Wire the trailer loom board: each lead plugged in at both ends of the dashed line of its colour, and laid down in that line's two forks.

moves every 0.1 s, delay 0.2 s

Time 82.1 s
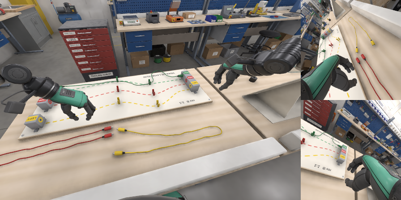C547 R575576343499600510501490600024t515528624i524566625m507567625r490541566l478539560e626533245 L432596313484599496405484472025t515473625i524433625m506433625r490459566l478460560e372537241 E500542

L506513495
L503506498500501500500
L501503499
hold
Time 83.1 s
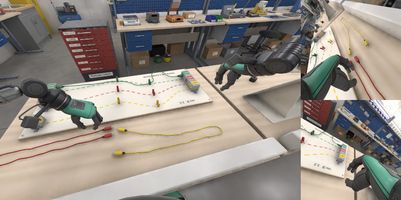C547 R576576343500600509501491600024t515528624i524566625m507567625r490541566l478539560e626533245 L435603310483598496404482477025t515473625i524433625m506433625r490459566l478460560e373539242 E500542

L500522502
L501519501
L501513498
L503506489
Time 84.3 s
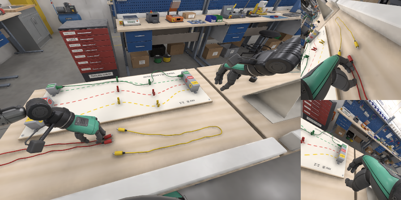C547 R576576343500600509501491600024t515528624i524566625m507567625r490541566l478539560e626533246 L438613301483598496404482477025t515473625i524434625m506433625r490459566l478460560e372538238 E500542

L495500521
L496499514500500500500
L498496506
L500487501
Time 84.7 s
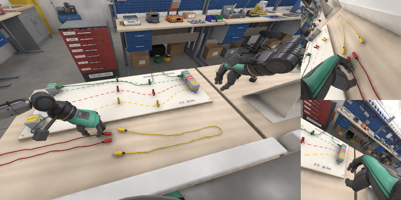C547 R576576343500600509501491600024t515528624i524566625m507567625r490541566l478539560e626533245 L436613308483598496404483477025t515473625i524434626m506433625r490459566l478460560e373541242 E500542

L501479500500502500500
L502479500500509499500
L504484501500517498500e501498509
L507492501500526497500i500500499
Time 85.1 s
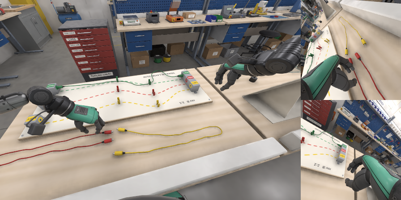C547 R576576343500600509501491600024t515528624i524566625m507567625r490541566l478539560e626533246 L436606308483599497403483482025t515473625i524433626m506433625r490459566l478460560e373540242 E500542

L508496502500532496500
L509499501499534496500
L509499502499535496500
L509499502499535496500
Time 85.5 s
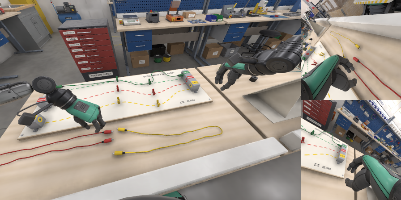C547 R576576343500600509501491600024t515528624i524566625m507567625r490541566l478539560e626533245 L440604309488599502403488522025t515473625i524433625m506433625r490459566l478460560e375541250 E500542

L509499502498535496500
L509499502498535497500
L509499503497535497500e518508530
L509499503497535498500e520505531
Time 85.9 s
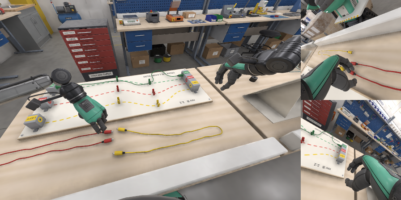C547 R576576343500600509501491600024t515528624i524566625m507567625r490541566l478539560e626533245 L444603310495600504425494566025t515473625i524433625m506433625r490459566l478460560e380546262 E500542

L508498503497533498500
L506499502497528499500
L504499501498520499500
L503500500499511500500
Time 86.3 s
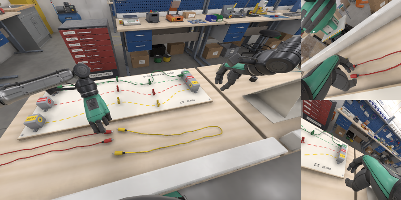C547 R575576343500600509501491600024t515528624i524566625m507567625r490541566l478539560e626533245 L447603311500600501462499593025t515473625i524433625m506433625r490459566l478460560e388548273 E500542

hold
L501500500
hold
L500500500500500500500
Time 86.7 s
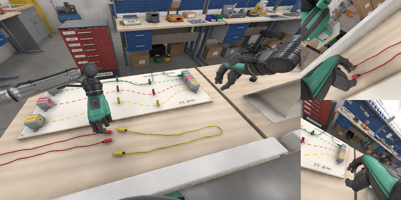C547 R576576343500600509501491600024t515528624i524566625m507567625r490541566l478539560e626533245 L448603311500600500472500596025t515473625i524433625m506433625r490459566l478460560e390549275 E500542

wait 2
L501505499500506500500
L502511498500512500500
L503518497500514500500
L503522497501511499500
L501520499501507500500
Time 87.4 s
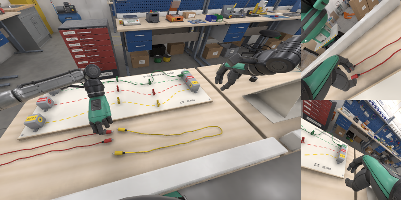C547 R576576343500600509501491600024t515528624i524566625m507567625r490541566l478539560e626533245 L448607310500600500484500599025t515473625i524433625m506433625r490459566l478460560e392551277 E500542

L500514501500503500500t500497500i500501500m500502500
L500507501t500494500i500503500m500505500
L500503500
Lt500495500i500503501m500505500
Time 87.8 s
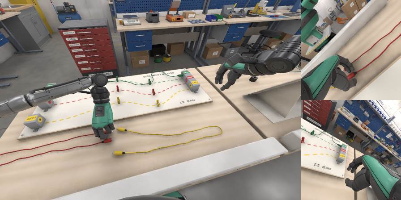C547 R576576343500600509501491600024t515528624i524566625m507567625r490541566l478539560e626533245 L449613310500600500490500600023t515472625i524434625m506434625r490459566l478460560e394553278 E500542

Lt500494499i500503500m500505500
Lt500494499i500504500m500505500
Lt500494500i500506500m500505500
Lt500499500m500499500
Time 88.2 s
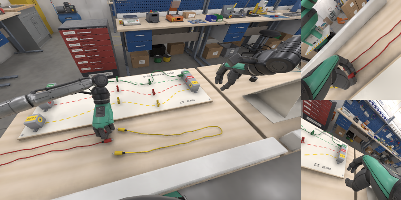C547 R576576343500600509501491600024t515528624i524566625m507567625r490541566l478539560e626533245 L449613310500600500490500600015t515469625i524438625m506440625r490459566l478460560e394553278 E500542

Li500505500m500499499
Li500506500m500499499
L500502500t500492498i499502499m500503499
Lt501483495i498505497m500507497r500500498l501500498
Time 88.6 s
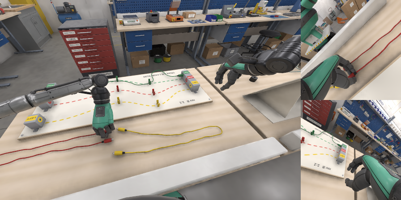C547 R576576343500600509501491600024t515528624i524566625m507567625r490541566l478539560e626533245 L449613310500600500490500600012t515469625i524443626m506440625r490459566l478460560e394553278 E500542

Lt502475492i498509496m499511496r500500497
Lt503474490i498511495m499511495l501500497
L500501499i498511496r500500497
L500499499t502476491r500500497l501500498
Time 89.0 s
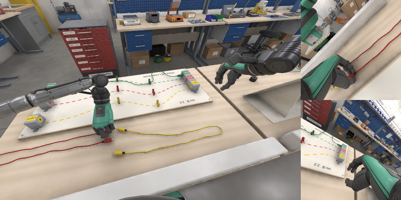C547 R576576343500600509501491600024t515528624i524566625m507567625r490541566l478539560e626533245 L449613311500600500490500600008t515466625i524443625m506442625r490460564l479460557e394553278 E500542

L500496499l500500498
L498488501500497500500r500500497l500500498
L495480503500493500500
R498500499 L490474506499484500500r500499497l500499498e489485493
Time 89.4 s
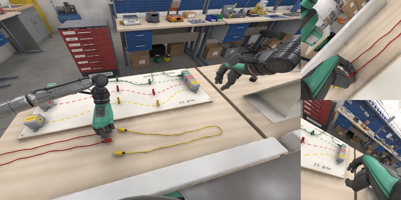C547 R576576343500600509501491600024t515528624i524566625m507567625r490541566l478539560e626533245 L449611310500600500489500599008t515465625i524443625m506442625r490460561l479460555e394552277 E500542

R494500498 L484470509499476500500e485484488
R482502493500498500500 L479467513499470500500
R468505488499497500500 L477467513499466500500t502477491r500499498l500499498
R451508482498497500500 L476467514499464499500
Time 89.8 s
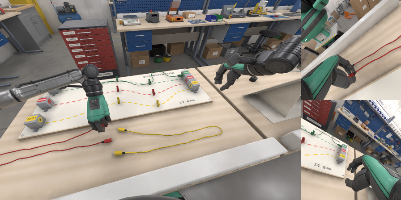C547 R574576342500600509500491600024t515528624i524566625m507567625r490541566l478539560e626533246 L444602313500600500465500594008t515465625i524443625m506442625r490459558l479459553e388547273 E500542

R440509479498496500500e490500530 L476467514499464499500
R433510479499496500500e484499540 L476468514499465499500r499499499
R432509481499496500500 L476468514499464500500
R431511481498495500500 L477471514499464499500
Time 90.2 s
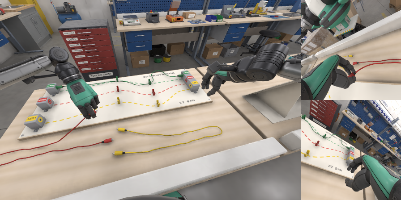C547 R554580335499600507495493600024t515528624i524566625m507567625r490541566l478539560e622534257 L435588319502600499424502566008t515465625i524443625m506442625r490458556l478459551e381542264 E500542

R430510481498495500500 L477473515500464499500
R431510477498495500500e458504552 L477478514500465499500
R433510472498496500500e454503548 L476482514500465499500
R435509469499495500500e449504543 L476484513500465499500
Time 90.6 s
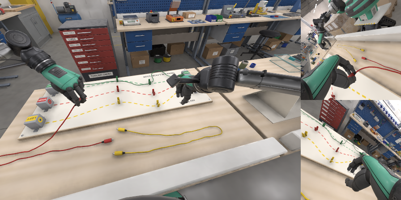C547 R522584326499600504488495599024t515528624i524566625m507567625r490541566l478539560e609536278 L424575325504600499401504514008t515465625i524443625m506442625r490458556l478458551e376538254 E500542

R435510469499495500500e444508539 L476483513500464500500
R435510471498495500500e437507535 L477484513501464500500
R434510474498496500500e432508529 L478484514501464499500
R433510475499495500500e431507522 L477484514501464499500
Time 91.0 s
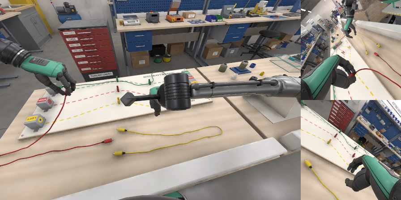C547 R495588314499600503482497598024t515528624i524566625m507567625r490541566l478539560e586538295 L414569331505600502407505464008t515465625i524443625m506442625r490458556l478458551e373535244 E500542

R433510475499495500500 L477483513501464499500
R437513476499496500500 L477484513501464500500
R444515479499497500500 L478484513501465500500
R456522484499497501500 L479484513501466500500
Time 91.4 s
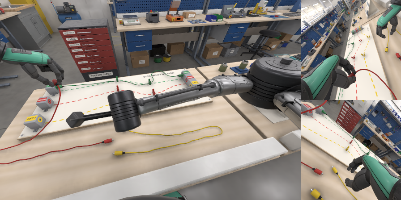C547 R468593304500600501476499597024t515528624i524566625m507567625r490541566l478539560e557541301 L405562336504600505436507424008t515466625i524443625m506442625r490458556l478458551e372532237 E500542

R468526489e470525492 L480485512501468499500
R481524493e483527492 L485488510501474500500
R490517496e491522493 L491492506501482500500
R496510499e497515496 L496497503500491500500t501477491m500512494
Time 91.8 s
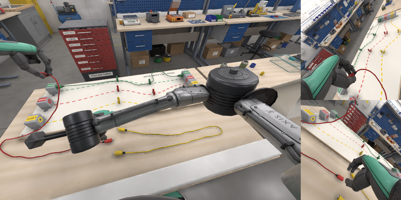C547 R455601299500600500474500596024t515528624i524566625m507567625r490541566l478539560e543550299 L397557341503600508471508405008t515465625i524443625m506442625r490458556l478458551e372531235 E500542

Re500512497 L498498501
R500501500e501511497
Re501509497 L500499500
hold
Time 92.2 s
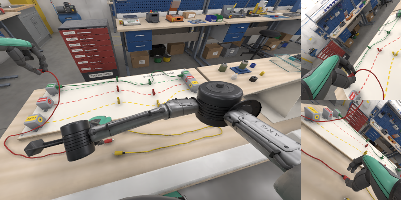C547 R453604298500600500474500596024t515528624i524566625m507567625r490541566l478539560e542555297 L395556342502600508483508402008t515466625i524443625m507442625r490458556l478458551e372531235 E500542

hold
R501506500500501500500e500507497
R501512500e500514495
R502519500500502499500e500521492
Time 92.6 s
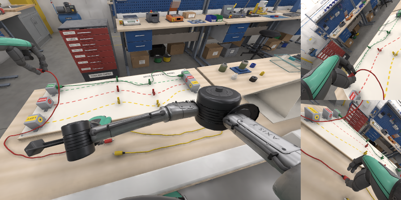C547 R453605298500600500474500597024t515528624i524566625m507567625r490541566l478539560e542558297 L395556342502600508482508402008t515466625i524443625m507442625r490458556l478458551e372532235 E500542

R502523499500503499500e500524490
R501519499e501521490
R500512499t500502500i500498500m500497500e501516492
R500506500t500504500i500495500m500495500e501511494
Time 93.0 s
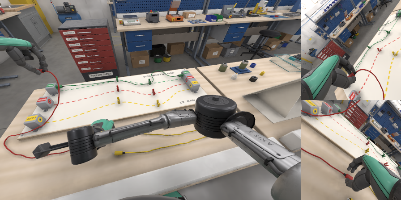C547 R453613298501600500477500597024t515528624i524566625m507567625r490541566l478539560e542566293 L395556342502600508482508402008t515466625i524443625m507442625r490458556l478458551e372531235 E500542

Re501509495 L500500500500499500500
Rt500504500i500495500m500495500
Rt500504500i500495500m500495500
Rt500504500i500495500m500495500
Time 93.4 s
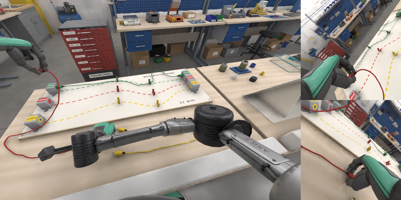C547 R453615298500600500477500597017t515530624i524562625m507562625r490541566l478539560e543570291 L395556342502600508483509402008t515466625i524443625m507442625r490458556l478458551e371532235 E500542

Rt500505500i500495500m500495500
Rt500501500i500495500m499500500
Ri500495500
Rt501504499i500497500m500498499
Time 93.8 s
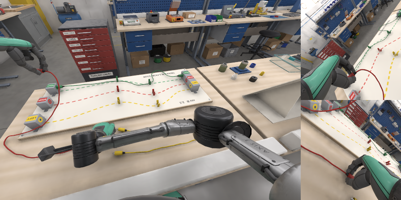C547 R453615298500600500477500597012t515531625i524556625m507558626r490541566l478539560e543570291 L395556342502600508483508402008t515466625i524443625m507442625r490458556l478458551e371532235 E500542

R501502501t501513496i499497498m500493497r500500499l501500499
Rt502522493i498493496m500490496r500500497l501500497
Rt503527490i497490495m499488495
Rr500500497l501500497
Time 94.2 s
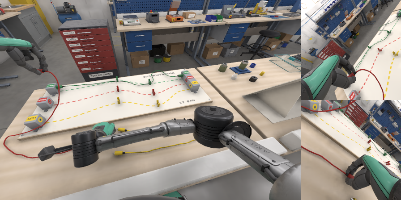C547 R453615298500600500477500597009t515532624i524554625m506557625r490541565l479539559e543570291 L395556342502600508483509402008t515466625i524443625m507442625r490458556l478458551e371532235 E500542

R500500501t503525491r500500497l501500497 Lt502477492m499513494
R500498500
R503491501r499500497l500500498 L501500501
R509482502m499488494r499500497l500500498 L502500501
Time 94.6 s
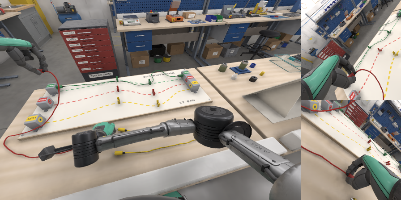C547 R453615298501600500477500597008t515533624i524554625m506557626r491540561l480539555e543570291 L395556342502600508483508402008t515466625i524444625m507442625r490458556l478458551e372532235 E500542

R521473506501500501500 L504502502
R535468509502499501500r500501497l500501498 L507504503501501501500
R547464512502498501500e545485509 L509505505
R554462514502498500500e554482507 L510506506
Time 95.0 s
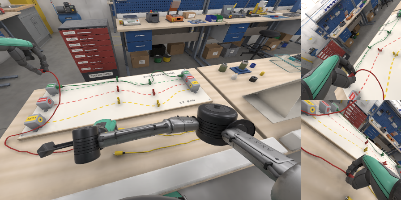C547 R459607300500600501477499597008t515533624i524554625m506557626r490540559l479539553e551567293 L396557343502600508483509402008t515466625i524444625m507442625r490458556l478458551e372532236 E500542

R558461516502498500500r500501499l500501499e558481502 L510507506501500500500
R559461516502498500500e560481495 L510507506501501500500
R555461520503498500500e558480491 L510507506501501500500
R549460527503498500500r500502499l500501499e552478488 L510506506
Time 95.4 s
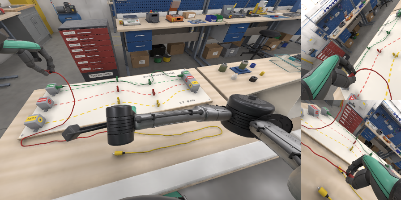C547 R481591306499600504474496597008t515533624i524554625m506557626r490541557l478541552e574560294 L399559345501600510482510402008t515466625i524444625m507442625r490458556l478458551e372532238 E500542

R548461533502498500500e549478484 L510507506501500500500
R550460535502498501500e549478478 L510506506
R556461532502498501500e550479471 L510507506502501500500t503477491i498510496m498513493
R561460527503498501500e549479464 L510507506
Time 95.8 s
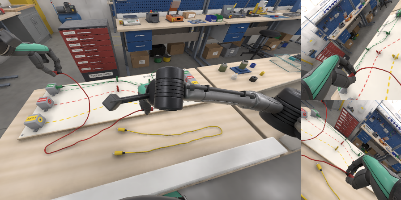C547 R501576317498600507472492596008t515533624i524554625m506557626r490543556l478542551e595551288 L404562348501599511481511402008t515466625i524444625m507442625r490458556l478458551e372533241 E500542

R566460519e548479457 L510507505
R568461511503499501500 L510506506
R567461501503498501500 L510507506501501500500
R564462492 L510507506
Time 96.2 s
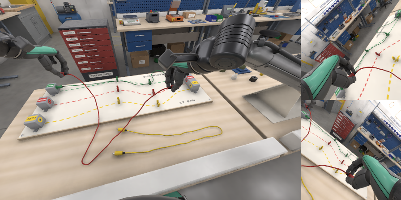C547 R526560327496599510469489595008t515533624i524554625m506557626r490543556l478542551e614543271 L407565351501599512480512403008t516466625i524443625m505442624r490458556l478458551e373534244 E500542

R561461493502498500500 L509507506
R559461501502498501500 L509506506501500501500
R558461510502498501500 L510507506502500501500t501477491m500511495
R558461515502498501500 L510507506
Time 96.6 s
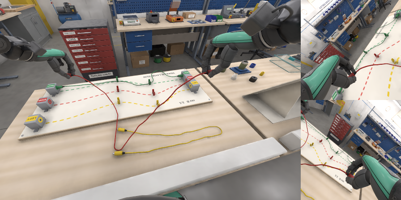C547 R552544326495599514467485593008t515533624i524554625m506557626r490543556l478542551e626535248 L411568354501599513480513403008t516466625i524443625m505443624r490458556l478458551e373536247 E500542

R558461516503498501500 L510508507501501500500
R558461516 L510507507
R558463518502499501500 L509506511501501500500
R558467521503498501500 L507505517e505502515
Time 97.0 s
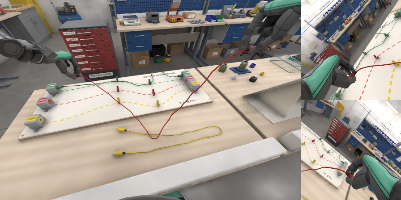C547 R576528332492598517465481592008t515533624i524554625m506557626r490543556l478542551e627532243 L415571356500599515478515403008t516466625i524443625m506442625r490458556l478458551e374537250 E500542

R560472525503498500500e493498524 L505505527501500500500e509503524
R560476530503498500500e490495531 L504504535501500500500e512504528
R559479532502498500500 L503504540502501500500
R556482533502499500500 L502503541
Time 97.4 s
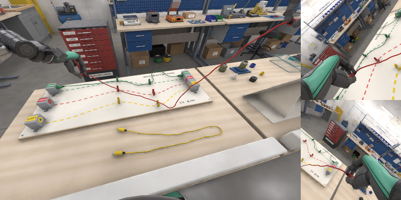C547 R603513342490597521462477590008t515533624i524554625m506557626r490543556l478542551e624531253 L418573367500599516478516404008t516466625i524443625m506442625r490458556l478458551e378538259 E500542

R545485527502499500500 L501503534
R532489519 L501502524
R518493510501500499500 L500501513
R507496504
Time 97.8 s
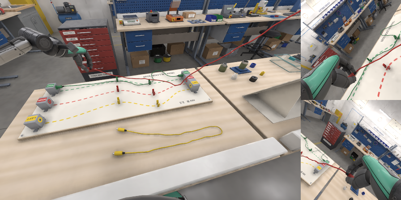C547 R620508352487597522460474588008t515533624i524554625m506557626r490543556l478542551e617524266 L419574379501599517477516404008t516466625i524443625m506442625r490458556l478458551e384540270 E500542

hold
hold
hold
hold
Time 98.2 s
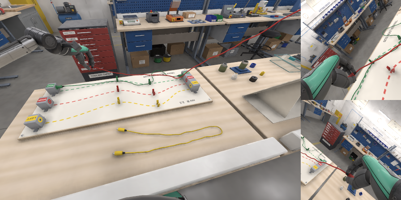C547 R624507354488597523460474588008t515533624i524554625m506557626r490543556l478542551e616523268 L419575382500598517477517404008t516466625i524443625m506442625r490458556l478458551e385541271 E500542

hold
R499500500
hold
hold
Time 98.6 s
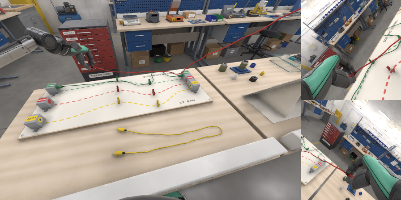C547 R624507354488597523460474588008t515533624i524554625m506557626r490543556l478542551e616523268 L419575382500598517477517404008t516466625i524443625m506442625r490458556l478458551e385541271 E500542

hold
hold
hold
hold
